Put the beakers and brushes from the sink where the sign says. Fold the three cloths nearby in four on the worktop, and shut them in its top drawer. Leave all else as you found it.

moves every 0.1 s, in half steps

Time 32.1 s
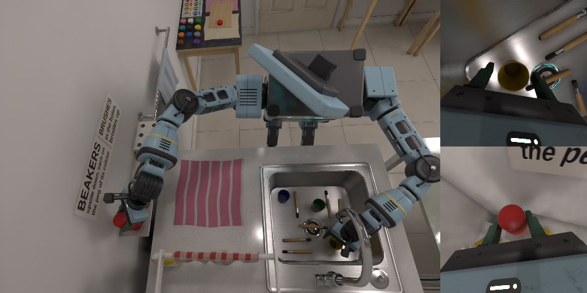C563 R403705286437570468455500589050e457674378 L599797272482597481427500568080e670728327

R501544504
R500546500
R500544500
R500540500
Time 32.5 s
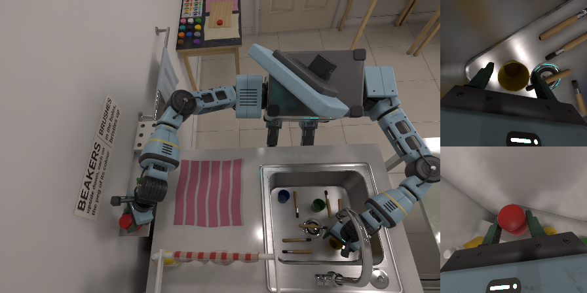C563 R403714287437570468455500589050e454677380 L599797272482597481427500568080e670728327

R500530500
R500520500
R500512500
R500506500
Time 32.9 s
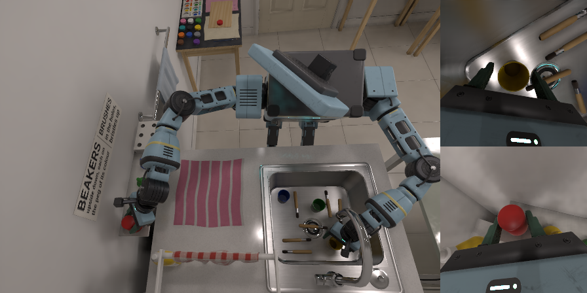C563 R403719287436570468455500589050e453678380 L599797272482597481427500568080e670728327

R500504500
hold
R500504500502500498500
hold
hold
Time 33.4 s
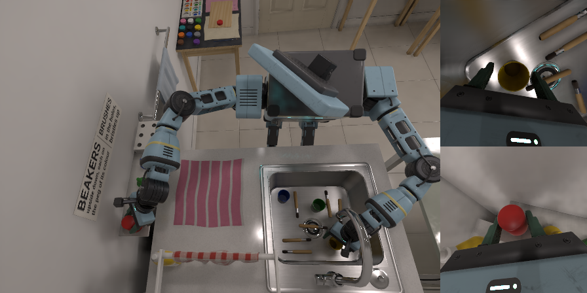C563 R403719287437570468455500589050e453678380 L599797272482597481427500568080e670728327

R500504500502500500516 L500500500500500500497
hold
L500500500500500500497
hold
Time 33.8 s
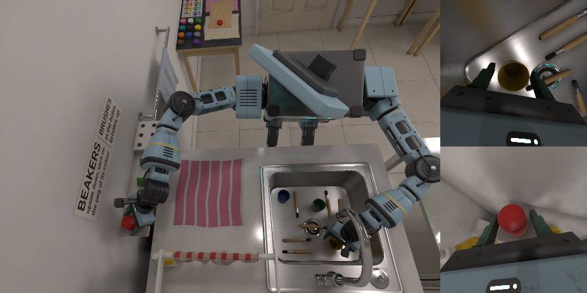C563 R403719287436570468455500589066e453678380 L599797272482597481427500568075e670728327

L500500500500500500497
hold
L500500500500500500497
hold
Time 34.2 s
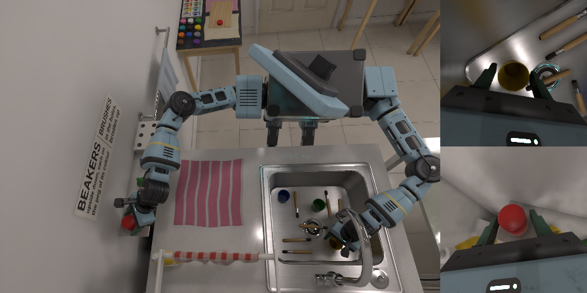C563 R403719287437571468455500589066e454678380 L599797272482597481427500568069e670728327

L500500500500500500497
hold
L500500500500500500497
hold
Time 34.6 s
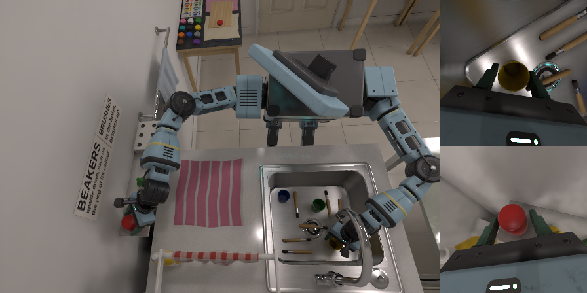C563 R403719287437571468455500589066e454678380 L599797272482597481427500568063e670728327

L500500500500500500497
hold
L500500500500500500497
hold
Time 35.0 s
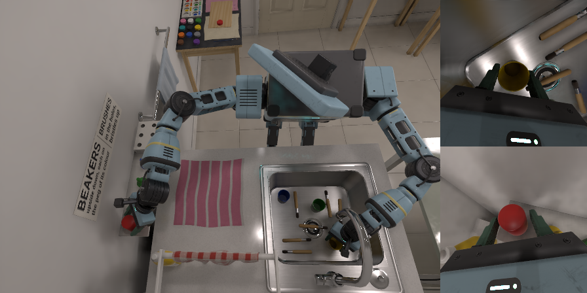C563 R403719287437571468455500589066e454678380 L599797272482597481427500568057e670728327

L500500500500500500497
hold
L500500500500500500497
hold
L500500500500500500497
L500500500500500500497
hold
L500500500500500500497
hold
R502498500 L500498500
R509490504 L500484498
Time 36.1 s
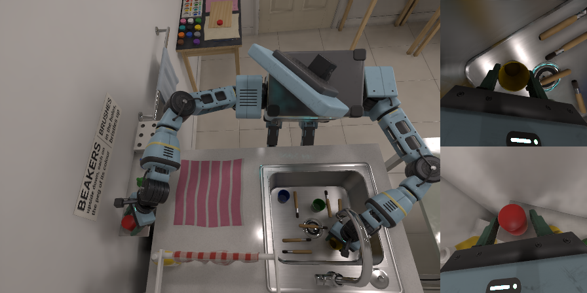C563 R403719287437571468455500589066e454678380 L599797272482597481427500568054e670728327

R520478510 L502468500e504478499
R533464519 L507456514497500503500e527472508
R544456524501500496500 L516452530492500507500e548474516
R558462527501502488500 L527458549488500510500e571480529
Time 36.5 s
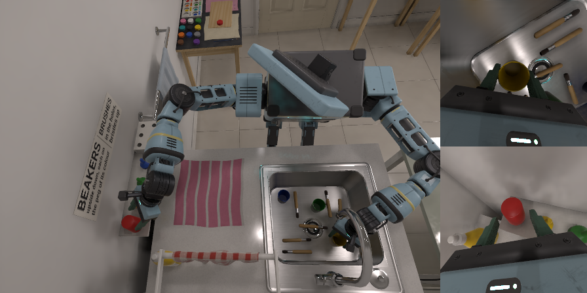C563 R411711291438572468455501589066e454674384 L601788277479595477427500568054e675723329

R570474525502504480500 L533466564487500514500e587488543
R577484524503506474500 L531468568490498518500e584494548
R581486525503506468500 L517466565494498519500e568496545
R582490526503506466500 L495464560504496521500e544496532
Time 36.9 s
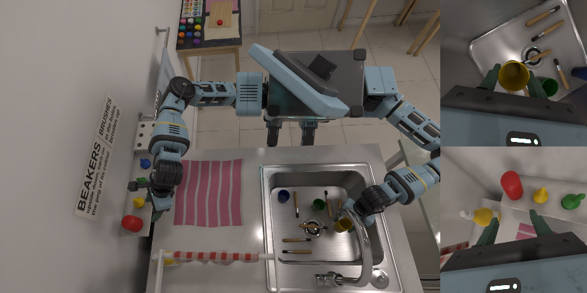C563 R428707296453583472459508591066e455670388 L606781291468590471426496568054e692721339

R582492526503506466500 L474458554515496524500
R584490526503506466500 L463456551521496525500
R584488526503506466500 L461454549523494525500
R587488525503506466500 L461454549523494525500
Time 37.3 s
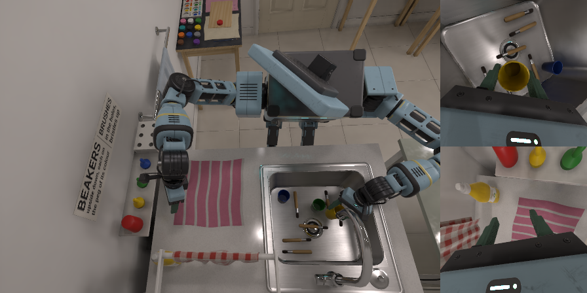C563 R444705301471592475465514593066e455668391 L600772301454587481426475563054e696720342

R587488525506506464500 L459452549523494525500
R584490526506506464500 L456450546521494525500
R583490524503506466505 L449446540519494527500e497496497
R577496522503508466500 L440442532516494530500e490494492
